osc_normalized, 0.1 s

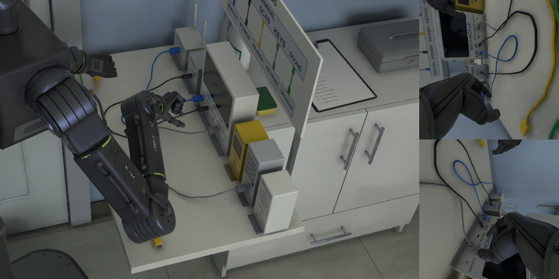R 455 -109 969, 60 -38 -71, 54 84 0, 16, tips 13 19 105, 13 60 106, 5 36 62, -8 34 55, -18 33 49. L 410 189 933, 49 51 -71, -72 69 0, 16, tips 13 -19 104, 13 -60 105, 5 -36 62, -8 -34 55, -18 -33 50. Base. Camera -403 -1126 2263, 48 51 -72, 78 -62 9

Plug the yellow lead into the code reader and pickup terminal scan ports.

[0.000, 0.000, 0.000, 0.000, 0.000, 0.000, 0.61, 0.000, 0.000, 0.000, 0.000, 0.000, 0.000, 0.000, 0.000, 0.000, 0.000, 0.000, 0.000, 0.000, 0.000, 0.000, 0.000, 0.000, 0.000, 0.000, 0.000, 0.000, 0.60, 0.000, 0.000, 0.000, 0.000, 0.000, 0.000, 0.000, 0.000, 0.000, 0.000, 0.000, 0.000, 0.000, 0.000, 0.000, -0.067, -0.076, -0.079]
